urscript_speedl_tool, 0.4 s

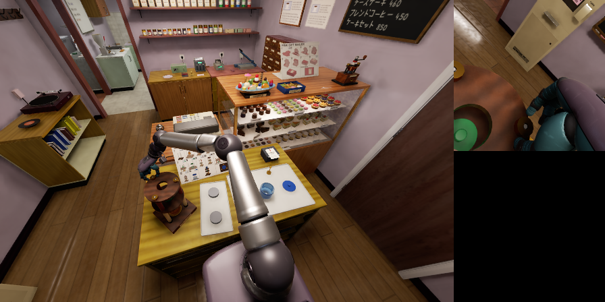R -393 655 476, 0 100 0, -88 0 -48, 21, tips 15 22 125, 15 72 126, 6 43 74, -9 40 66, -22 39 59. Base. Camera 978, 0 70 72, 100 0 0

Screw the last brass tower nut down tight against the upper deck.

speedl(in_tool([0.002, -0.001, 0.001, 0.00, 0.00, 0.00]), a=5)
rq_move(213)
set_thumb([0.000, 0.016, 0.000])
set_index([0.001, -0.013, 0.000])
set_middle([0.000, 0.000, 0.000])
set_ring([0.000, 0.000, 0.000])
set_little([0.000, 0.000, 0.000])
set_base([0.000, 0.000, 0.000])
